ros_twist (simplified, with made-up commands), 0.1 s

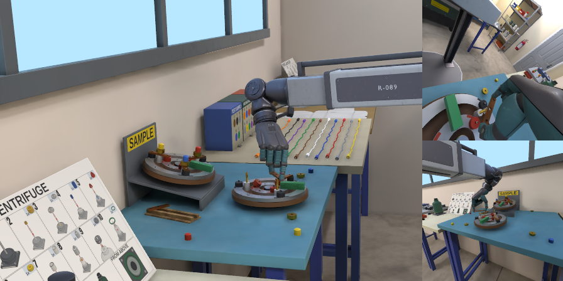R 533 -78 948, 5 2 -100, -50 87 0, 32, tips 15 11 122, 15 83 123, 7 33 70, -8 29 64, -17 31 56. Base. Camera 273 1433 1369, 27 -94 -21, -96 -27 -4

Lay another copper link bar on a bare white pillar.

twist: {linear: {x: -0.003, y: 0.001, z: -0.011}, angular: {x: 0.00, y: -0.01, z: 0.05}}
gripper: {position: 0.017}
thumb: {thumb_x: 0.000, thumb_y: 0.000, thumb_z: 0.000}
index: {index_x: 0.000, index_y: 0.000, index_z: 0.000}
middle: {middle_x: 0.000, middle_y: 0.000, middle_z: 0.000}
ring: {ring_x: 0.000, ring_y: 0.000, ring_z: 0.000}
little: {little_x: 0.000, little_y: 0.000, little_z: 0.000}
cmd_vel: {linear: {x: 0.000, y: 0.000}, angular: {z: 0.00}}
